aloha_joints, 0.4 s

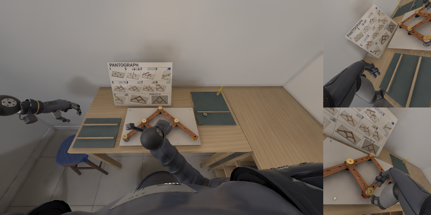R joints 1 -6 -48 126 -44 -115 54, 357 -37 105, 0 0 -100, 86 -51 0, 30, tips 15 24 124, 24 69 125, 6 69 125, -10 40 66, -22 39 59. L joints 100 80 -118 95 116 -41 -43, 502 413 151, 0 0 -100, -74 68 0, 41, tips 15 -19 124, 24 -75 125, 6 -75 125, -10 -40 65, -21 -39 59. Torso joints 737. Base. Head -9 53. Camera 124 -10 641, 60 -9 -80, -15 -99 0
[1.752, 1.401, -2.060, 1.655, 2.028, -0.723, -0.755, 0.43, 0.015, -0.019, 0.124, 0.024, -0.075, 0.125, 0.006, -0.075, 0.125, -0.010, -0.040, 0.065, -0.021, -0.039, 0.059, 0.023, -0.101, -0.846, 2.203, -0.764, -2.009, 0.941, 0.32, 0.015, 0.024, 0.124, 0.024, 0.069, 0.125, 0.006, 0.069, 0.125, -0.010, 0.040, 0.066, -0.022, 0.039, 0.059, 0.737, 0.000, 0.000, 0.000, -0.149, 0.921]

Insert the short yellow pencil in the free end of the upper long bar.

[1.752, 1.401, -2.060, 1.655, 2.028, -0.724, -0.754, 0.43, 0.015, -0.019, 0.124, 0.024, -0.075, 0.125, 0.006, -0.075, 0.125, -0.010, -0.040, 0.065, -0.021, -0.039, 0.059, 0.020, -0.107, -0.844, 2.205, -0.772, -2.007, 0.932, 0.40, 0.015, 0.012, 0.126, 0.022, 0.084, 0.127, 0.005, 0.055, 0.115, -0.010, 0.041, 0.065, -0.021, 0.039, 0.059, 0.737, 0.000, 0.000, 0.000, -0.148, 0.921]
